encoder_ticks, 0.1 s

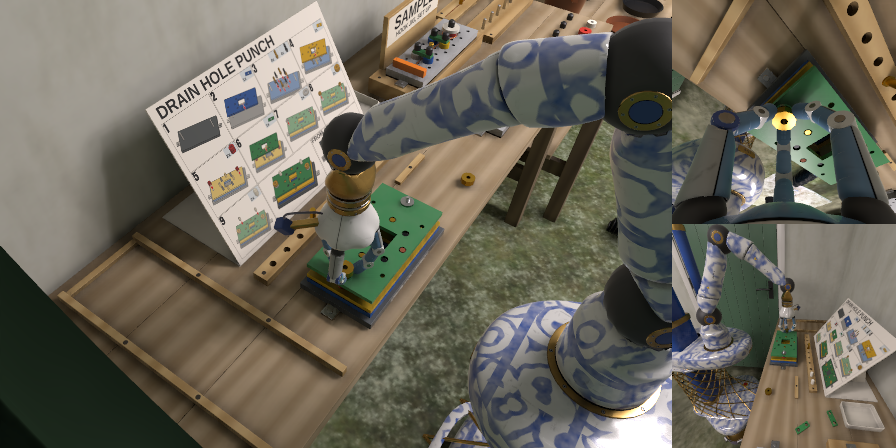R joints -33 18 -21 113 8 50 83, 449 105 66, 0 0 -100, 27 -96 0, 21, tips 0 -18 146, 16 10 146, -17 9 146. Torso joints 439. Base. Camera 166 562 768, 37 -56 -75, -82 -57 2
1668,2249,1808,3338,2138,2620,2988,21,0,-18,146,16,10,146,-17,9,146,439,0,0,2048

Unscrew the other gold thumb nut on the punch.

1722,2242,1870,3339,2113,2618,2684,6,0,-3,139,-1,-2,135,3,-1,135,439,0,0,2048
